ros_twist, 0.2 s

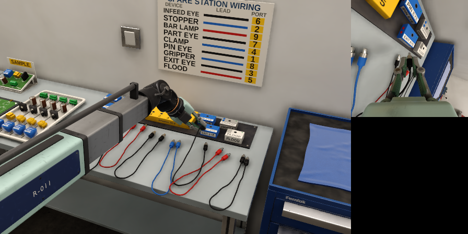R 872 -150 86, 53 -48 -70, 47 -53 71, 13. Base. Camera -130 -475 753, 79 33 -52, 39 -92 1

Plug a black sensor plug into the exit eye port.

twist: {linear: {x: 0.072, y: -0.007, z: 0.011}, angular: {x: -0.55, y: 1.31, z: 0.61}}
gripper: {position: 0.000}
cmd_vel: {linear: {x: 0.000, y: 0.000}, angular: {z: 0.00}}
